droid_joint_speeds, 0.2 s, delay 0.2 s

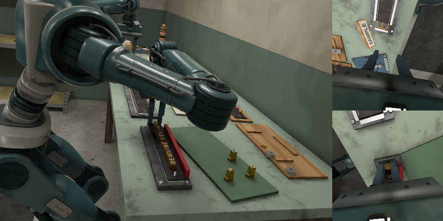R joints 75 48 -78 141 -95 98 11, 278 -150 845, -1 0 -100, 99 -17 -1, 18. L joints 87 89 -70 121 -81 104 -67, 329 398 936, -1 0 -100, -98 17 1, 50. Torso joints 288. Base. Camera -49 -905 1201, 40 84 -36, 92 -37 14

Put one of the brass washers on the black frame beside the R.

[-0.05, 0.01, -0.04, 0.00, -0.08, -0.03, -0.02, 0.75, 0.00, 0.00, 0.00, 0.00, 0.00, 0.00, 0.00, 0.55, 0.000, 0.000, 0.000, 0.00]
